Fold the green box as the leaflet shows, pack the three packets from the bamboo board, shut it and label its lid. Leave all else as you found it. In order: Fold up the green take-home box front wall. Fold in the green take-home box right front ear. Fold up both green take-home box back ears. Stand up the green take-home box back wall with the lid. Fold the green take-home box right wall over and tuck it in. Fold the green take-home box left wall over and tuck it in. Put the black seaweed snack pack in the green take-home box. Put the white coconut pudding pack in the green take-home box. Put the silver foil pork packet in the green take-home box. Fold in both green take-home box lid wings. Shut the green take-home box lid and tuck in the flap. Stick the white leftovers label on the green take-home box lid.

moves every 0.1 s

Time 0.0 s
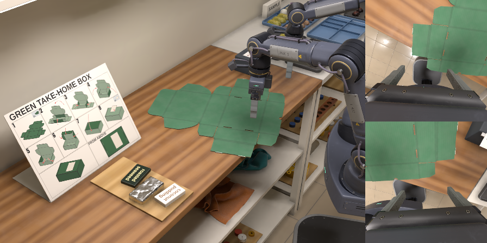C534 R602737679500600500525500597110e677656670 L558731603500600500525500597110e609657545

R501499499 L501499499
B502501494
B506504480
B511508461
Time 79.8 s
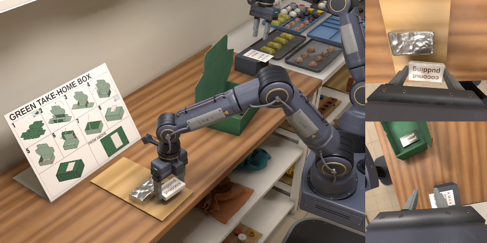C534 R577719717489598482431505572040e642667676 L486763536500600501571500571087e557671535

L521472540500494500500
L527480552500493500500
L529486555500493500500
L529489556500492500500
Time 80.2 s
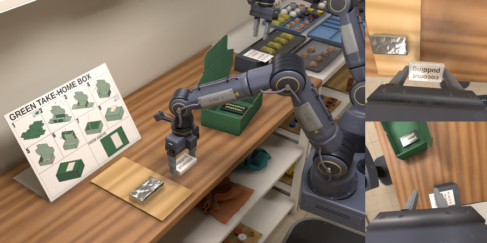C534 R577719717489598482431506572040e642667676 L497753558500600500563500578086e566664539

L529489558500492500500
L529489556500492500500
L530489557500492499500
L530489557500492499500
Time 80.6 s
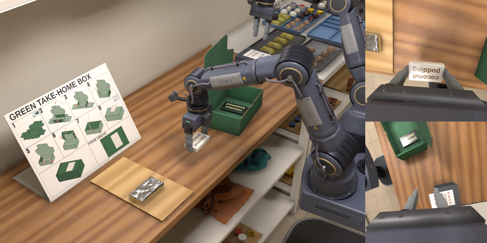C534 R577719717489598482431505572040e642667676 L509749582500600500553500585086e572661544

L529491557500493500500
L529493558501495500500
L529496557501497500500
L529497558
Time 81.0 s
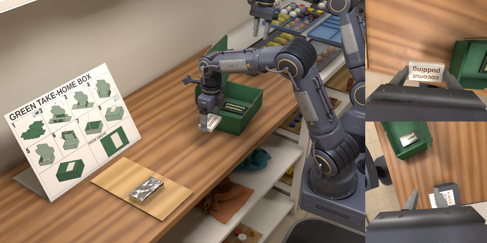C534 R577719717489598482431505572040e642667676 L521747605500600500548500588086e574660553

L528499557500499500500
L529500558
L528500557
L529500558
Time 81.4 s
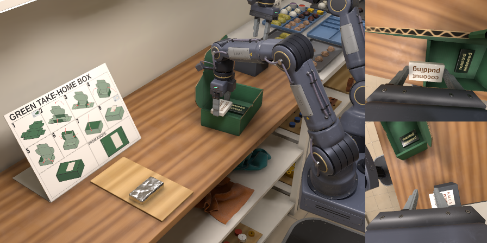C534 R577719717489598482431505572040e642667676 L533747629500600499547501588086e575662566

L528500556
L527500554
L525500550
L521500541
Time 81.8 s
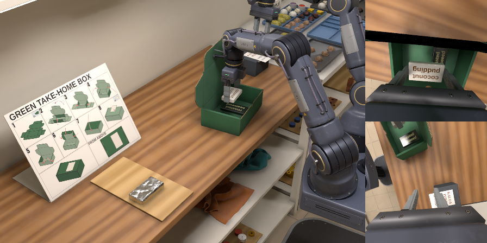C534 R577719718489598482431505572040e642667676 L544747651500600499547501588086e577667582

L515500529
L509500516
hold
L500499499
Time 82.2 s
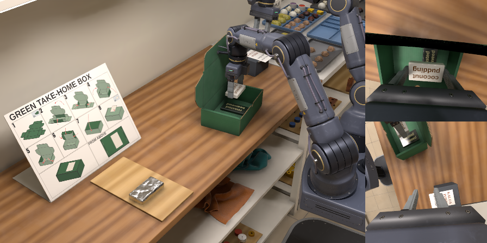C534 R577719717489598482431505572040e642667676 L547748657500600500547500588086e578670588

hold
hold
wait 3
L500499497
hold
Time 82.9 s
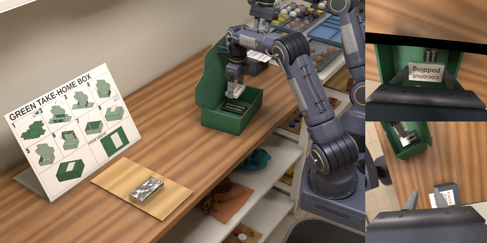C534 R577719718489598482431506572040e642667676 L547748657500600500547500588086e578670587

hold
hold
L499512499
L498525500
